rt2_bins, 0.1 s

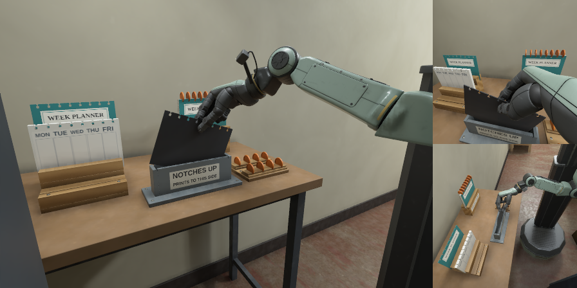R 291 -453 990, 62 -16 -77, -9 -99 13, 0, tips 19 46 149, 30 63 150, 8 63 150, -13 51 68. Base. Camera 556 127 1112, -45 -85 -27, -88 47 -1

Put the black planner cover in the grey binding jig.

0 129 127 132 131 134 128 254 128 128 128 128 128 128 128 128 128 128 128 128 128 128 128
